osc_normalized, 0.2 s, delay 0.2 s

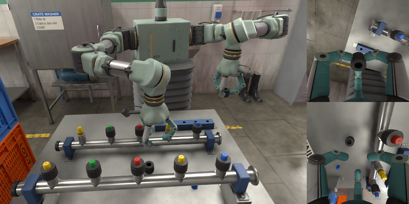R 579 -156 113, -1 0 -100, -78 63 1, 49, tips 0 -32 133, 28 16 133, -28 16 133. L 462 158 194, 0 0 -100, 67 -74 0, 29, tips 0 23 131, 19 -10 131, -20 -10 131. Base. Camera 1083 -261 549, -86 17 -49, 21 98 -1

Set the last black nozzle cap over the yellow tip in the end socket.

[0.013, -0.013, -0.086, -0.008, 0.002, 0.223, 0.31, 0.000, 0.000, 0.000, 0.000, 0.000, 0.000, 0.000, 0.000, 0.000, 0.000, 0.000, 0.000, 0.000, 0.000, 0.000, 0.80, 0.000, 0.000, 0.000, 0.000, 0.000, 0.000, 0.000, 0.000, 0.000, 0.000, 0.000, 0.000]
